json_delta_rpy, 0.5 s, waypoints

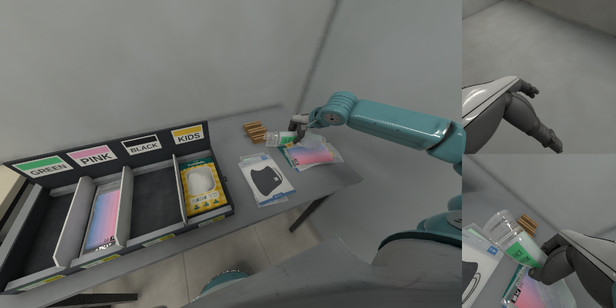R 478 -422 135, -1 0 -100, 99 -17 -1, 10, tips 15 32 124, 21 56 125, 4 57 126. L 207 298 752, 83 -50 24, -45 -86 -24, 96, tips 15 12 123, 21 -106 124, 4 -106 125. Base. Head -20 48. Camera 131 -27 555, 63 -23 -74, -34 -94 0

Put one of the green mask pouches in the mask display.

{"right": {"position": {"x": -1.9, "y": 159.1, "z": 33.9}, "rotation": {"roll": 0.1, "pitch": -0.4, "yaw": -33.2}, "grip": 0.09, "thumb": {"thumb_x": 0.0, "thumb_y": 1.0, "thumb_z": -0.3}, "index": {"index_x": 0.0, "index_y": -0.2, "index_z": -0.1}, "middle": {"middle_x": 0.0, "middle_y": -0.5, "middle_z": -0.2}}, "left": {"position": {"x": -0.1, "y": 0.3, "z": 0.0}}, "base": {"forward": 0.0, "left": 0.2, "turn_left": 0.0}, "head": {"pan": 0.1, "tilt": 0.1}}
